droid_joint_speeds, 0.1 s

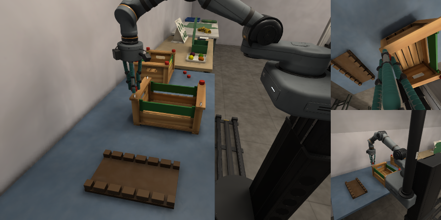R joints 12 -18 56 66 -19 69 -30, 685 19 992, 0 -1 -100, 30 -95 1, 28. Torso joints 873. Base. Camera 397 684 1361, 17 -81 -56, -97 -22 3

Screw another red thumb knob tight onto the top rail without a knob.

[0.00, 0.01, 0.13, -0.02, 0.04, -0.13, 0.04, 1.00, 0.000, 0.000, 0.000, 0.00]
